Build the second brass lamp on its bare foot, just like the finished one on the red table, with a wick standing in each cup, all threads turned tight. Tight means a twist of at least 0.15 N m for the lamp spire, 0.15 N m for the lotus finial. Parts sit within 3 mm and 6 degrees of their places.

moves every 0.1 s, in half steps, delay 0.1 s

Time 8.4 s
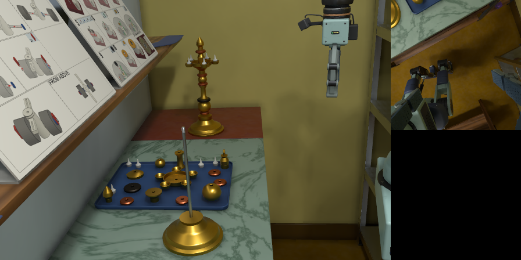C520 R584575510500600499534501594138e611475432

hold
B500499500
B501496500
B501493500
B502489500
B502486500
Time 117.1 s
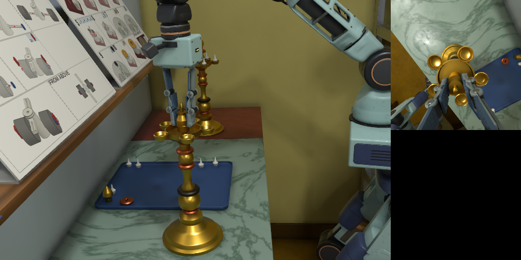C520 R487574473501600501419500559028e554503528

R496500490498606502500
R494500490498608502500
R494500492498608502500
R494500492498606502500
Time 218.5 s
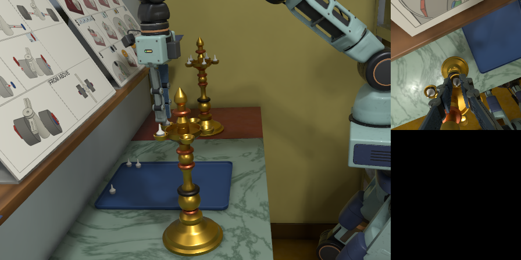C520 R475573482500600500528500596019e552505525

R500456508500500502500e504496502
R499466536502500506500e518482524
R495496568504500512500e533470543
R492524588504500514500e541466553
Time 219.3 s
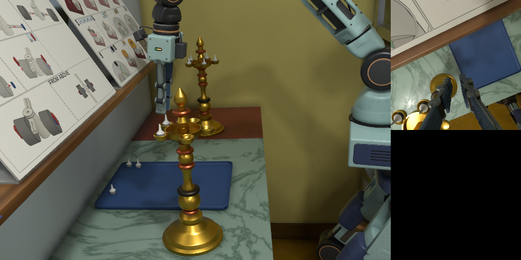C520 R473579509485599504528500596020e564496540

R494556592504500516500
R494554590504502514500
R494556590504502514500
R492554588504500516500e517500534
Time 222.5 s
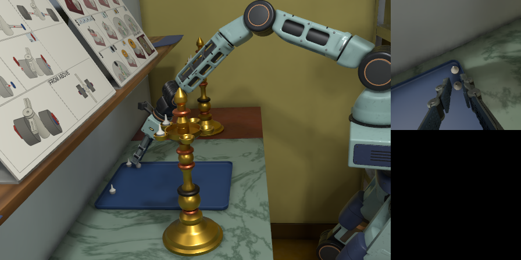C520 R439645578446583517530500595020e545532562

R500500500500500500500
hold
hold
hold
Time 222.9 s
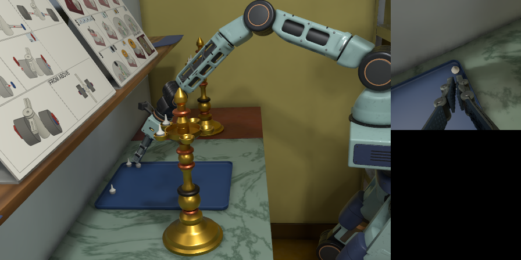C520 R439645578446583517530500595004e545532562

R506474500500500500497
R516448496
R534422487
R548414479e550418495
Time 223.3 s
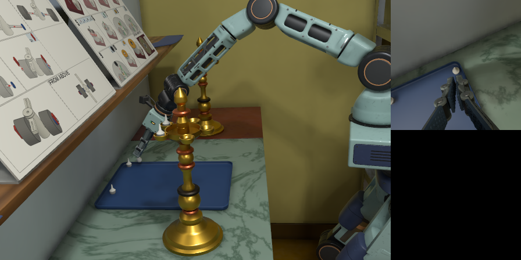C520 R444632576446582517530500595003e550522561

R551410463
R549416449
R543422431500502498500
R539426421500504498500
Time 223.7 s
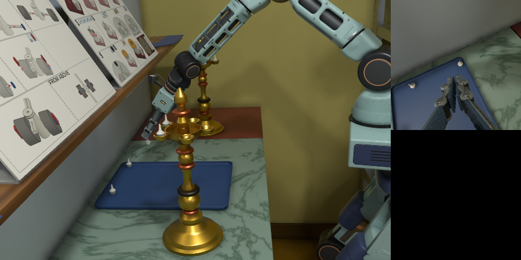C520 R453616567446582517531500595002e560504554

R537428417
R537428417500504498500
R537432419
R536430413498502498500
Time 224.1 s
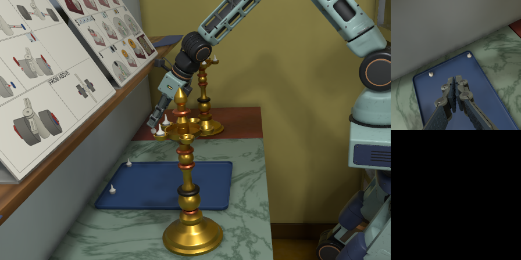C520 R461600550447583519533500594002e570492542

R538428415498504500500
R538426415e549464467
R536430415500502498500
R537434417500504498500
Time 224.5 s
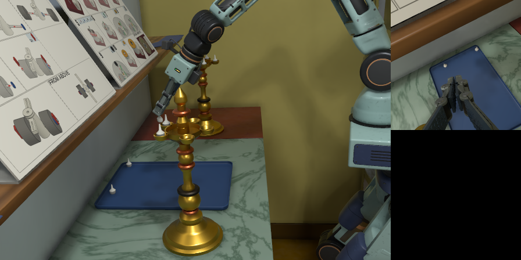C520 R469585532447582520536500593002e581484534

R540438411500504498500
R542442411
R546448407500504500500
R546458407498504500500
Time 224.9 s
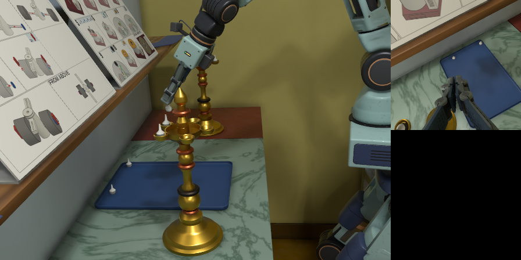C520 R479572513448583522538500592002e591480526

R548466405498504500500
R550472403500504498500
R552480401500504498500
R552486401500504500500
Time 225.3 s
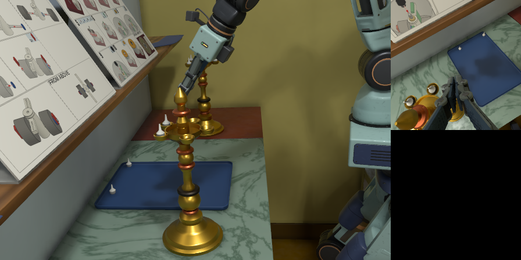C520 R490565491449583523541500591002e595478520

R552494405500504500500
R550500411498504498500
R539506429
R527506454500502500500
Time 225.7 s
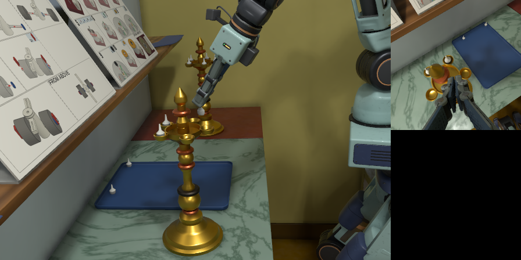C520 R500565473450583524544500590001e593479516

R514504478
R504502492
hold
hold
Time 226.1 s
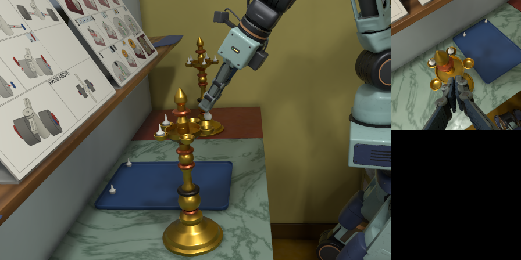C520 R502566470449583525544500590001e592479515

R498516504
R496530506
R496534506
R498526502
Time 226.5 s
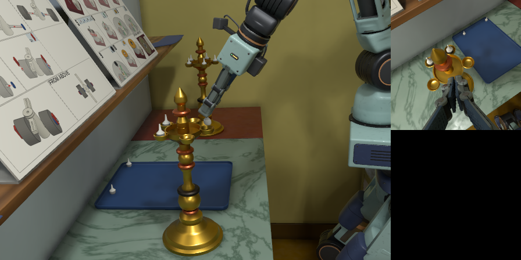C520 R501571471450583525544500590001e591480514

R500518500
R500512500500500498513
hold
hold
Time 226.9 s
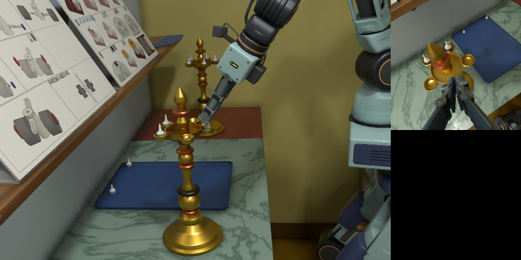C520 R501573471450583525544500590014e589480514

hold
hold
hold
R500474500
R500448504
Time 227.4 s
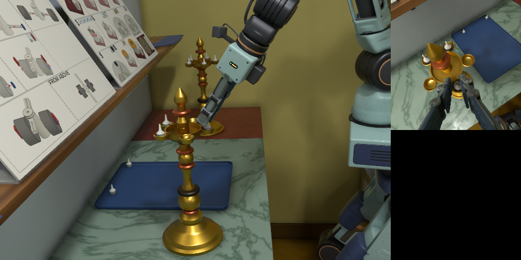C520 R501573471450583525544500590019e590480514

R494434524
R483438546500504502500
R473486566500506502500
R467538579500506500500
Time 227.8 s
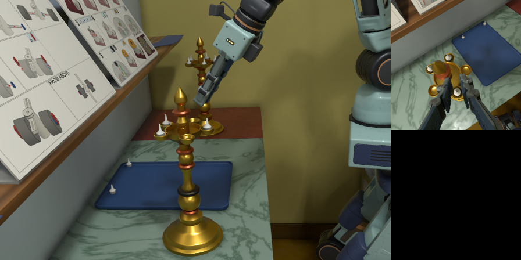C520 R499560478450583525546501589019e596478517

R465566583500506500500
R467572583500506500503e472508520
R469570579502506502500
R469570581500508502500
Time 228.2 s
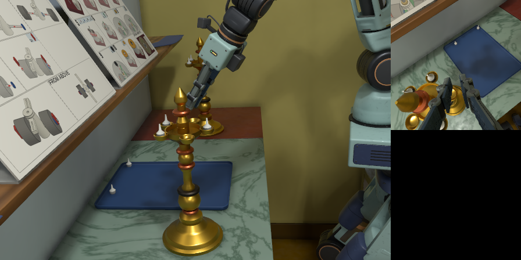C520 R492574496451583528550500587021e591479521

R469570579500506500500
R469570581500506500500
R467572581500506502500
R467570577500506502500
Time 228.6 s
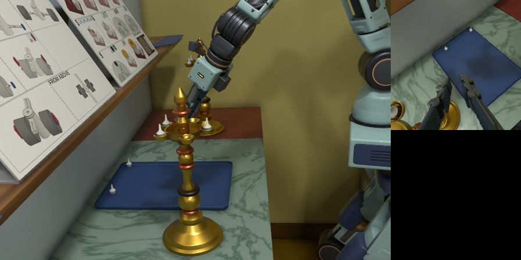C520 R485590513452583530554500584022e582483525

R461572575502502500500
R451570567502496500500
R439570551500490502500
R427570535500484502500
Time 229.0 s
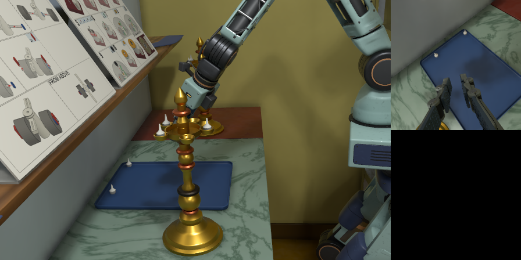C520 R476605528452582531554500584022e569490530

R414568520500476502500e429558531
R408562506500470502500
R406558500500468502500
R404556498500470502503
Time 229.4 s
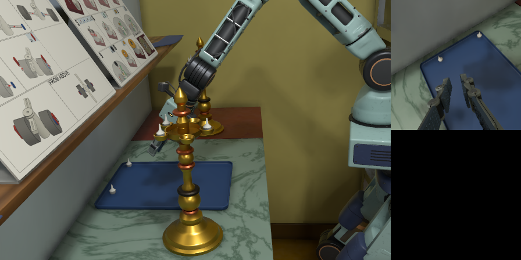C520 R457620532448582521538500593022e554504536

R404552500500472500500
R408546502500474500500
R426534503498480502500
R452522503498486502500
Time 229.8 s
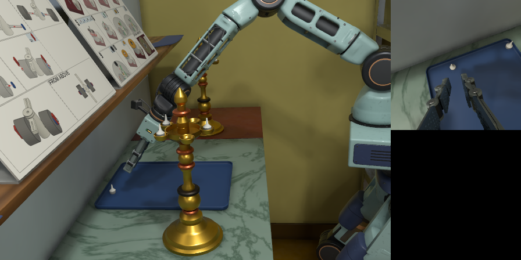C520 R438632533446583511519500598025e543522545

R474508500
hold
hold
R500496498
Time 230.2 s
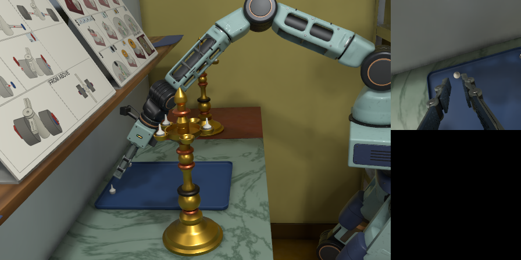C520 R433634533445583508514500599025e542525547

hold
hold
R500500498
R498500496
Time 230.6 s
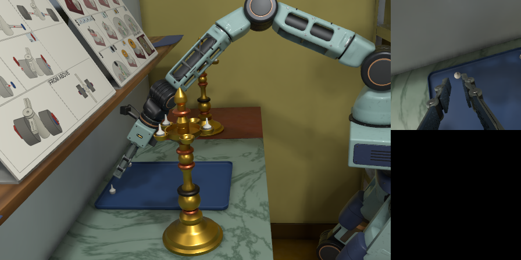C520 R433634533444583508514501599025e542525546

hold
hold
hold
R482516506
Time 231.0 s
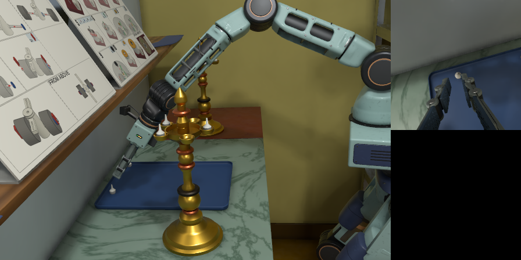C520 R433634532444583508514500599025e542525546

R464534513
R458546513
R466542509e476562504
R480532502
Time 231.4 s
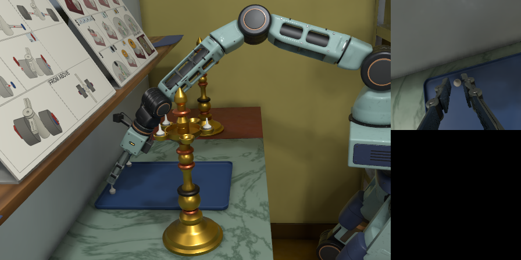C520 R425642534445583507514501599025e537538547

R494520502
R498506498
hold
hold
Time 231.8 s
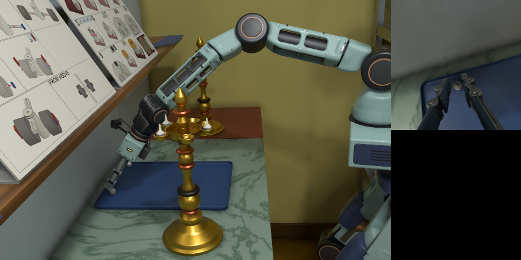C520 R424644534444583508514501599025e536540547

R502500500500500500482
hold
hold
hold
hold
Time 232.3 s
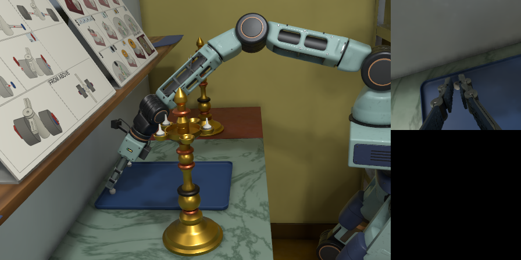C520 R425644534444583508514500599004e536540547

hold
hold
R500500500500500500497
hold
hold
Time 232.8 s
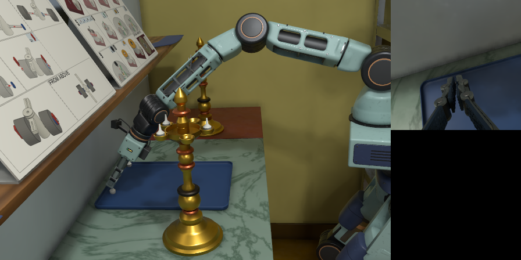C520 R425644534444583508514500599003e536540547

hold
hold
hold
R500500502
R500502502
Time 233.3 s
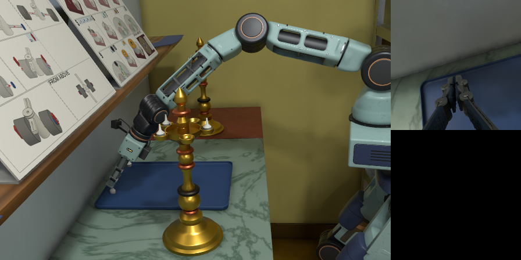C520 R425644534444583508514500599001e536540547

R500502502
hold
hold
R514484500
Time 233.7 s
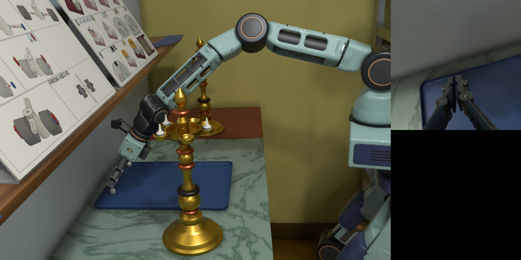C520 R425644534444583507514501599001e536540547

R532466495
R560458491502498500500
R588466486
R604470484500498498500e548402477
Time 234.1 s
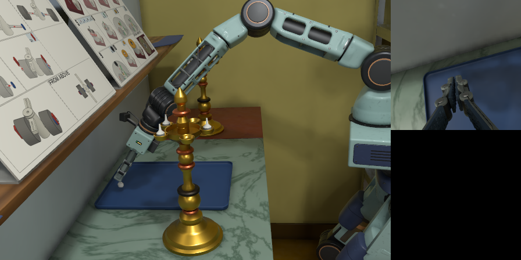C520 R437637533444583508513500599001e542523545

R608470484
R610472486500498498500
R610470484
R604460482500502496500
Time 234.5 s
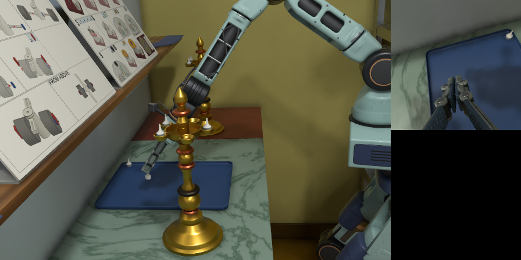C520 R460630530444583507512500599001e554504538

R588448480500504496500
R548432475500510498500e558446483
R503420470500514500500e542464485
R467416469500518498500e522482492
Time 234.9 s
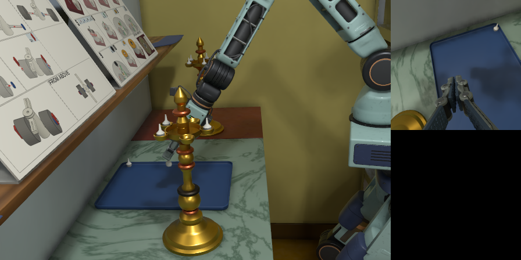C520 R470613525445583512521500598001e567493535

R443414469500520498500e502500496
R443414465500524500500e492506492
R455412459500526500500e492502480
R475406448498528500500e497496468
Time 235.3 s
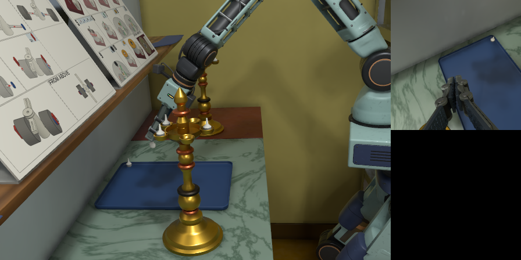C520 R460597518448583520536500593001e566493533

R493404442498530502500e503494460
R513408440500530502500e507492456
R527414440500532500500
R533414435500532500500
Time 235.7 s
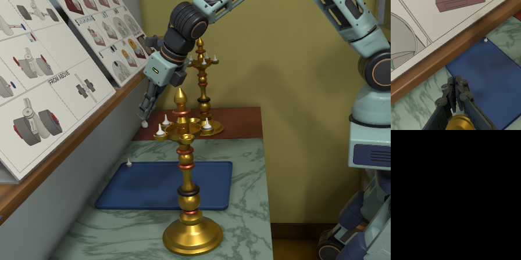C520 R462576505454583531556501583001e567491524

R535420435500532500500
R535434429500534498500
R533450419496538496500
R528472411494538494500
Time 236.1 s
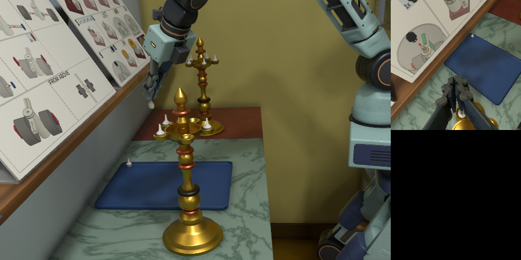C520 R469561489464584540575501566001e565494512

R524492414494538492500
R528498413494538494500
R534498413498536498500
R551510425504528502500
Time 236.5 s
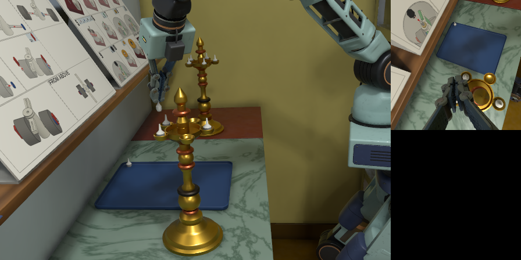C520 R476559470479587544590500543001e557505495

R567532441510520504500e511508462
R565534463510512504500e516494482
R548526475508508504500
R526516486
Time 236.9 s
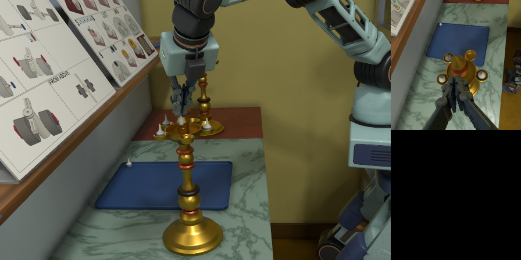C520 R489565460482583552595500532001e560506489

R510508494
hold
hold
R498514494
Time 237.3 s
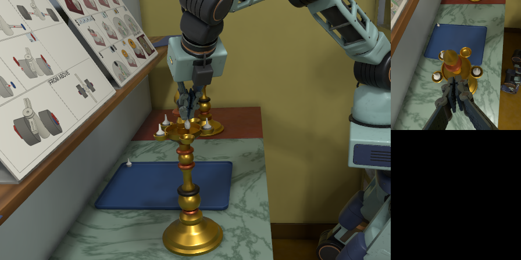C520 R490566459482583553595500532001e560506488

R496528490
R496530492
R498522498
R500514500
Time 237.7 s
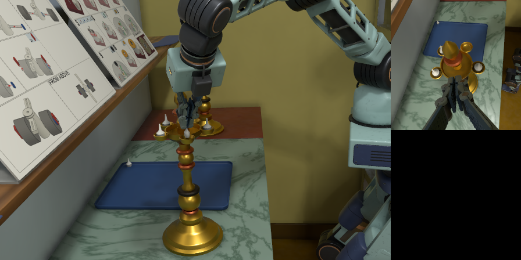C520 R489571458482583553595500532001e559508487

R500508500500500500513
R500506500
R500502500
hold
